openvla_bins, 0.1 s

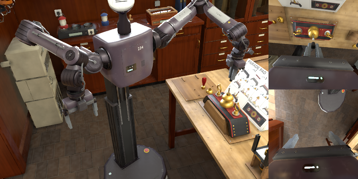R -218 125 1000, 7 82 57, 81 -38 45, 110. L 564 -73 1357, 1 83 56, 22 54 -81, 14. Base. Camera 1061, -7 -82 -57

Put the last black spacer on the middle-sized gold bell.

128 128 128 128 128 128 255 128 129 129 128 128 128 0 128 128 128
